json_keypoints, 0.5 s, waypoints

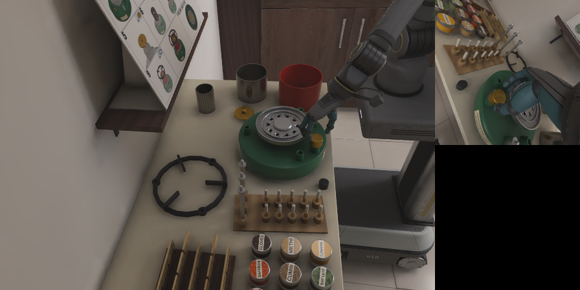R 328 322 128, -1 -1 -100, 91 42 -1, 39, tips 12 14 104, 20 65 105, 5 65 105. Base. Camera 427 1001 775, 17 -68 -71, -98 -16 -9
{"arm": {"points": [329.1, 323.5, 248.0, 300.9, 309.9, 128.4, 354.5, 334.8, 127.6], "thumb": [12.4, 13.6, 104.5], "index": [20.1, 65.4, 105.0], "middle": [5.0, 65.1, 105.0]}, "base": [0.0, 0.0, 0.000]}

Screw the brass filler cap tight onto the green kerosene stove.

{"arm": {"points": [329.6, 322.2, 248.2, 313.9, 295.4, 128.6, 344.0, 346.4, 127.9], "thumb": [12.6, 13.3, 104.5], "middle": [5.0, 65.2, 105.0]}, "base": [0.0, 0.1, 0.000]}
